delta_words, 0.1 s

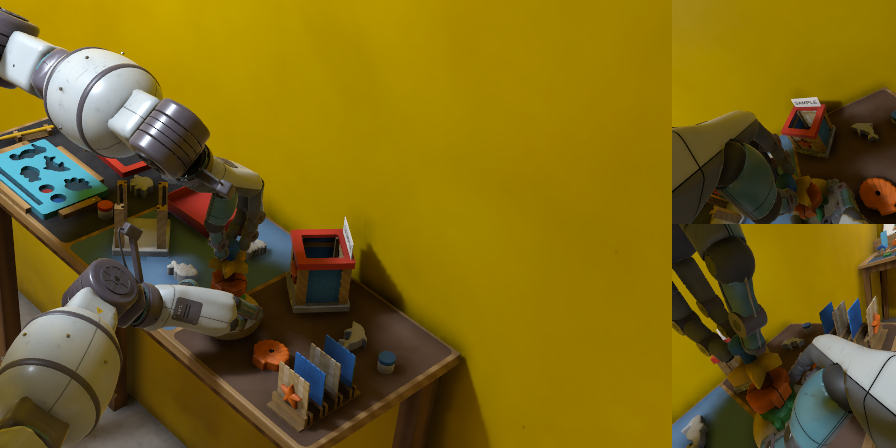R -59 1135 1354, 26 60 75, 94 1 -34, 49, tips 24 10 153, 23 104 155, 9 55 85. L -59 1015 1362, 1 100 -1, -57 -1 -82, 16, tips 21 -37 153, 34 -74 154, 8 -72 154. Base. Camera 1166, 6 58 81, 100 -10 0

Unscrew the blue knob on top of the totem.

R down 6 tipaway 0 close 15t496506500i499496500m500500497 L right 1 up 1 tipaway 1 ccw 2 close 15t503476492i498512496m500511495 B500500500
